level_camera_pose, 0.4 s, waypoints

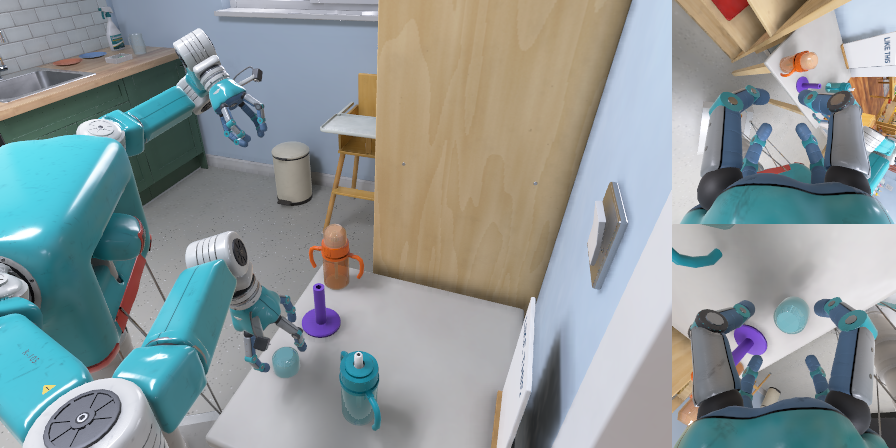R -120 584 506, 29 95 10, -87 22 44, 83, tips 0 -48 123, 49 0 123, 0 49 123, -49 0 123. L -195 359 895, 53 77 -36, 79 -60 -12, 46, tips 0 29 123, 30 0 123, 0 -30 123, -29 0 123. Base. Camera 657, -2 56 83, 100 3 0
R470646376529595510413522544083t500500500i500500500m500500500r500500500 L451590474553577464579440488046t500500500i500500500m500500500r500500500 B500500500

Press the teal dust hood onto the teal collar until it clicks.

R471656376529595510413522544069t500507500i492500500m500492500r508500500 Lt500499500r499500501
